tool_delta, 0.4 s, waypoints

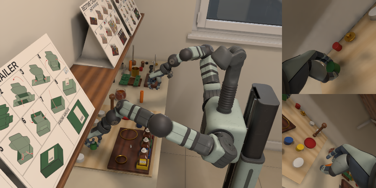R 116 796 1440, 0 100 -1, -96 0 26, 15, tips 13 20 104, 13 58 105, 5 37 62, -8 34 55. L -176 925 1079, 0 100 0, 100 0 -4, 26, tips 13 -19 104, 20 -58 106, 5 -57 105, -8 -34 50. Base. Camera 977, 3 51 86, 100 -6 0

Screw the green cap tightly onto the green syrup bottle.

R500500500500500500501t500500500i500500500m500500500r500500500 L519577460499499470485t502481495i498512496m500509496r500500499 B500500500
